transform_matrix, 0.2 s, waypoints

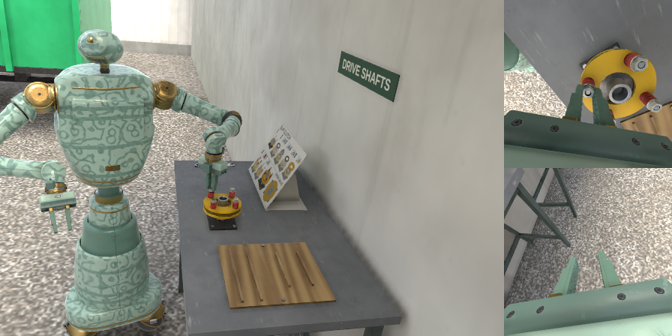R 456 -219 76, 71 4 -70, 5 -100 0, 33. L 409 337 134, 0 0 -100, 85 52 0, 17. Base. Camera 1786 -248 890, -80 44 -40, 44 89 10
right matrix: 0.703 0.055 0.709 0.456 0.037 -0.999 0.040 -0.219 0.710 -0.002 -0.704 0.076; gripper: 0.033
left matrix: -0.525 0.851 -0.004 0.409 0.851 0.525 0.002 0.337 0.003 -0.002 -1.000 0.134; gripper: 0.017
base: 0.000 0.000 0.000

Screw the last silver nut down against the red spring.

right matrix: 0.703 0.054 0.709 0.456 0.037 -0.999 0.040 -0.219 0.710 -0.001 -0.704 0.076
left matrix: -0.064 0.998 -0.003 0.409 0.998 0.064 0.003 0.337 0.003 -0.002 -1.000 0.134; gripper: 0.013
